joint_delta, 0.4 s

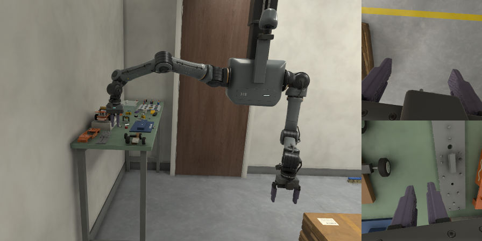R joints 118 54 105 64 62 30 -44, 173 -820 928, 0 0 -100, 18 -98 0, 20. L joints 6 -2 -18 87 -3 -94 21, 450 108 683, 0 0 -100, 0 -100 0, 94. Torso joints 387. Base. Camera 1533 -353 1325, -97 -6 -25, -7 100 5

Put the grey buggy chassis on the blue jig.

R532551520384503579547500 B500500500
